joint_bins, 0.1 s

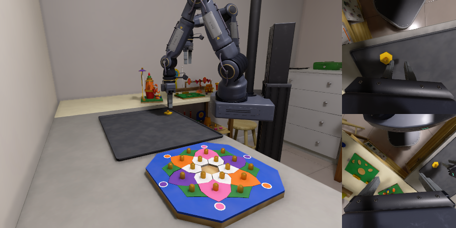R joints -30 10 4 107 -18 75 41, 342 -91 281, 0 0 -100, 0 100 0, 110. L joints -23 30 -27 123 -14 30 38, 373 208 65, 0 0 -100, -44 90 0, 28. Torso joints 511. Base. Camera 56 1183 304, 29 -92 -27, -95 -30 -2

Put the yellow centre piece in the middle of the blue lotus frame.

128 128 128 128 128 128 128 255 126 134 130 123 132 128 133 65 128 128 128 128
